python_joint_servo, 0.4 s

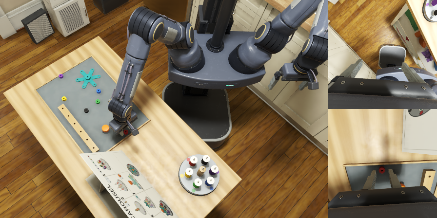R joints 11 34 -28 102 -2 36 -74, 404 -426 51, 0 1 -100, 67 -74 -1, 34. L joints -15 -4 2 114 -20 76 23, 319 204 294, 0 0 -100, 0 -100 0, 110. Torso joints 505. Base. Camera 874 -314 1185, -45 5 -89, 1 100 5
right.servo_j([0.195, 0.593, -0.484, 1.776, -0.040, 0.635, -1.290])
right.gripper.move(0.034)
left.servo_j([-0.260, -0.070, 0.038, 1.998, -0.342, 1.331, 0.398])
left.gripper.move(0.110)
torso.move(0.505)
base.move(0.000, 0.000, 0.000)

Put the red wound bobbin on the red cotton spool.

right.servo_j([0.214, 0.619, -0.475, 1.778, -0.033, 0.605, -1.296])
